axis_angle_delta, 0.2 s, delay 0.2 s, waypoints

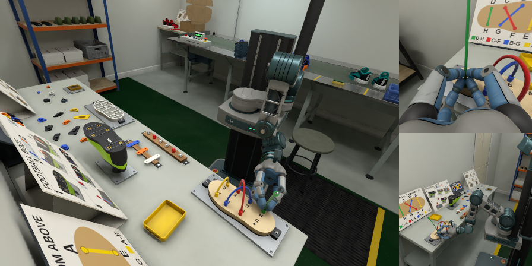R 534 285 66, 93 25 -28, -1 -73 -68, 8, tips 0 -14 157, 15 0 158, 0 13 157, -13 0 156. Base. Camera 1020 302 609, -71 -42 -57, -55 84 7

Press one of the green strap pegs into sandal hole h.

position: -0.2 0.1 -0.5; rotation: -0.16 0.97 0.20 1.6; gripper: 0.0; thumb: 0.0 0.5 -0.2; index: -0.7 0.0 -0.3; middle: 0.0 -0.5 -0.2; ring: 0.4 0.0 -0.2
base: 0.0 0.0 0.0
